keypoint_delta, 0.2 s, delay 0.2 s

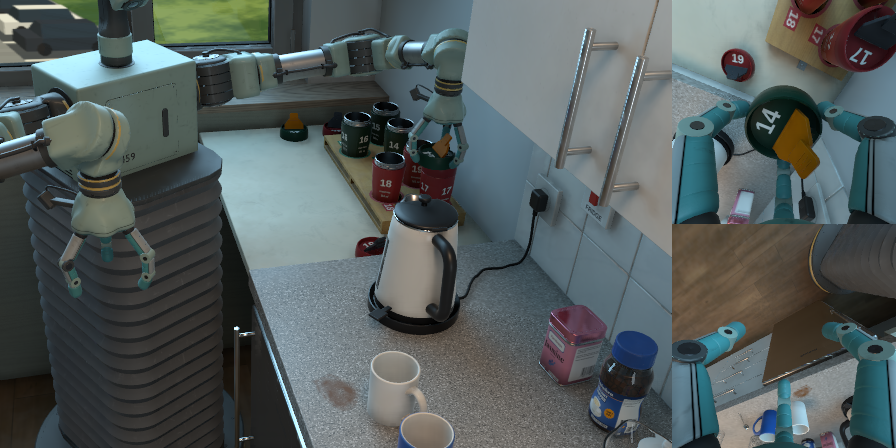R -306 702 997, 0 100 0, 68 0 73, 96, tips 0 -57 147, 48 28 147, -48 28 147. L 275 735 1565, 0 100 0, 31 0 95, 78, tips 0 49 146, 44 -25 147, -36 -21 146. Base. Camera 1827, 3 51 86, 100 -6 0

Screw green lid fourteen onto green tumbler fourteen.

R500500500496499496502499503t500500500i500500500m500500500 L531445530425500480572501523t500470492i462523486m535521484 B500500500
